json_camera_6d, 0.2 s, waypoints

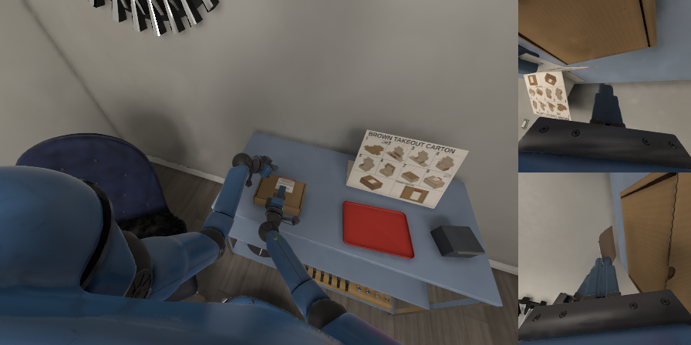R 103 74 894, 31 -63 71, -6 73 68, 0. L 72 -18 942, 61 8 79, -57 -65 51, 0. Base. Head 20 52. Camera 1701, 0 -62 -79
{"right": {"position": [0.103, 0.074, 0.894], "rotation": [0.950, 0.251, -0.184, -0.061, 0.731, 0.680], "gripper": 0.000}, "left": {"position": [0.072, -0.018, 0.942], "rotation": [-0.554, 0.757, 0.348, -0.566, -0.648, 0.509], "gripper": 0.000}, "base": [0.000, 0.000, 0.000], "head": [0.352, 0.908]}

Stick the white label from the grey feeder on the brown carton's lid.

{"right": {"position": [0.104, 0.078, 0.897], "rotation": [0.951, 0.250, -0.184, -0.061, 0.731, 0.679], "gripper": 0.000}, "left": {"position": [0.075, -0.015, 0.944], "rotation": [-0.554, 0.757, 0.347, -0.567, -0.648, 0.509], "gripper": 0.000}, "base": [0.000, 0.000, 0.000], "head": [0.353, 0.908]}
